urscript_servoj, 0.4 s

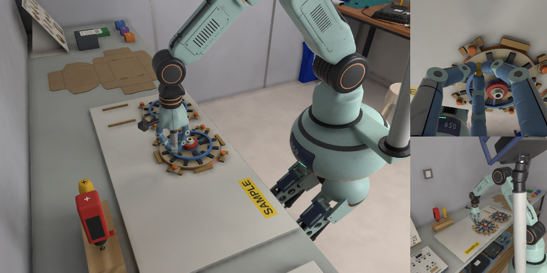R joints 1 24 100 1 45 98, 484 -3 91, 1 1 -100, -16 -99 -1, 8, tips 0 -11 146, 11 6 146, -11 6 146. Torso joints 224. Base. Camera 623 717 678, -25 -76 -60, -95 31 0
servoj([0.0092, 0.4238, 1.7448, 0.0114, 0.7890, 1.7135])
rq_move(241)
set_thumb([0.000, -0.011, 0.146])
set_index([0.011, 0.006, 0.146])
set_middle([-0.011, 0.006, 0.146])
set_torso([0.224])
set_base([0.000, 0.000, 0.0000])

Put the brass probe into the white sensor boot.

servoj([0.1432, 0.3240, 1.9340, 0.0414, 0.7090, 1.5578])
rq_move(255)
set_thumb([0.000, -0.008, 0.145])
set_index([0.006, 0.004, 0.144])
set_middle([-0.006, 0.003, 0.144])
